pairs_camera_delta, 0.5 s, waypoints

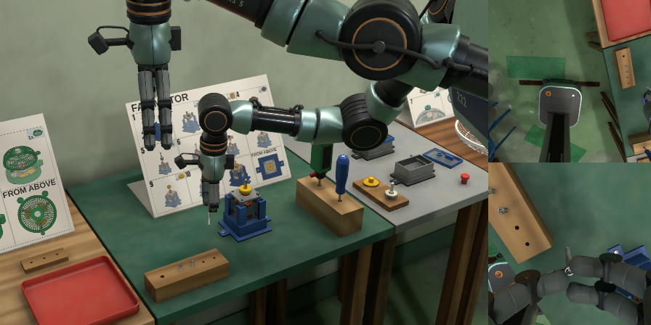R -74 100 1497, -5 86 50, -12 -50 86, 0, tips 0 -9 129, 12 8 131, -12 5 129. L -133 -69 971, -3 86 51, -20 -51 84, 126, tips 0 75 145, 12 -74 147, -12 -74 147. Base. Camera 964, 1 -87 -49

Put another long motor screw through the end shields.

R: position x=+53 y=-102 z=+105 rotation rx=+0.8 ry=-16.0 rz=-9.5 thumb thumb_x=+0 thumb_y=+2 thumb_z=+0 index index_x=+0 index_y=-4 index_z=-2 middle middle_x=+0 middle_y=+0 middle_z=+0 | L: position x=+2 y=+1 z=+0 rotation rx=-0.1 ry=+0.1 rz=+0.1 thumb thumb_x=+0 thumb_y=+0 thumb_z=+0 index index_x=+0 index_y=+0 index_z=+0 middle middle_x=+0 middle_y=+0 middle_z=+0 | base forward=+0 left=+0 turn_left=+0.0
